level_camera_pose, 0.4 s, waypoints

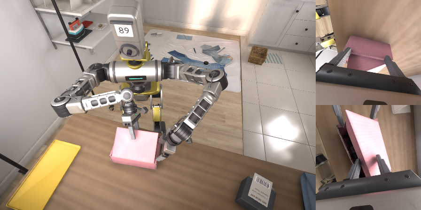R -113 725 425, 15 84 -52, -26 -47 -84, 46. L 11 768 368, -43 90 7, -16 0 -99, 100. Base. Camera 850, 0 76 65, 100 0 0
R472681356515584448474453416046 L503692342457590507484500401100 B500500500

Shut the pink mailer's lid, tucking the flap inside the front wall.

R472686357513582445473450418044 L503696342458591507484500401100
